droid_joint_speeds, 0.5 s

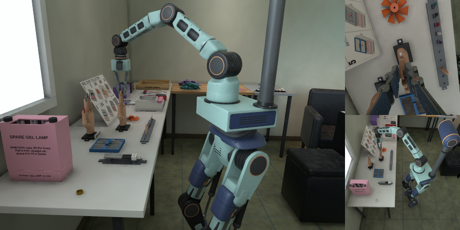R joints 65 50 16 65 -13 66 -119, 382 -520 997, 0 0 -100, -94 34 0, 15. Torso joints 408. Base. Camera 544 894 1255, -30 -91 -27, -95 31 1

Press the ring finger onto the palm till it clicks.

[0.00, 0.02, 0.00, 0.01, 0.00, -0.03, 0.00, 1.00, 0.000, 0.000, 0.000, 0.000]
